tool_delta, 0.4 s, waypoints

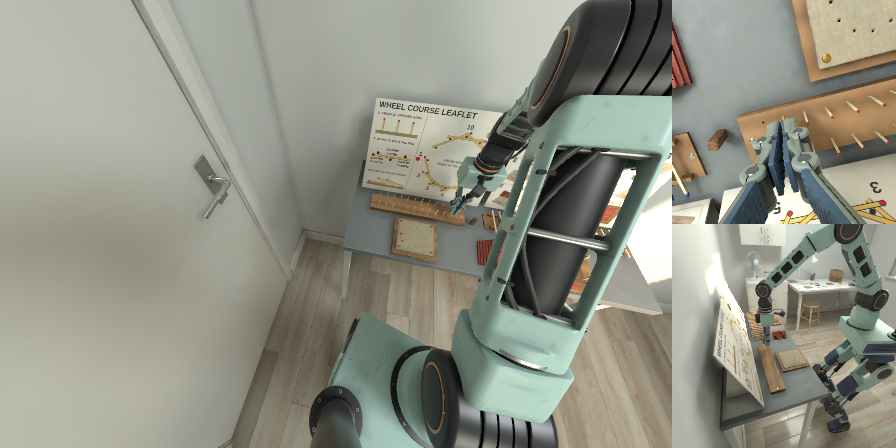R 385 581 434, 1 100 0, -98 1 22, 1. Camera 647, 0 84 54, 100 0 0

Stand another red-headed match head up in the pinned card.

R520524448500500488499
